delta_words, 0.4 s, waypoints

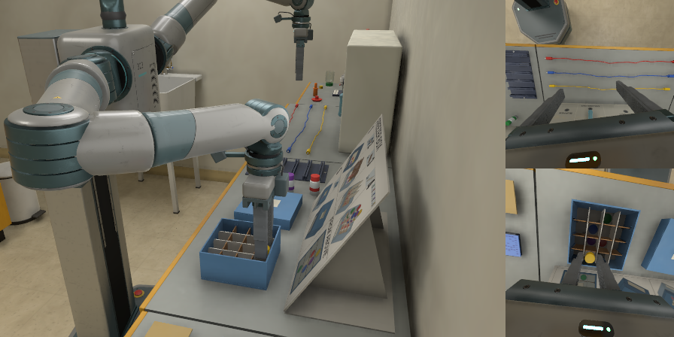R 19 472 689, 0 100 0, 26 0 97, 33. L 172 297 1561, 0 100 0, 8 0 100, 128. Base. Camera 539, 0 40 92, 100 1 0

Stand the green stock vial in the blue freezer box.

R up 10 away 1 tipaway 0 open 5 L right 0 B500500500
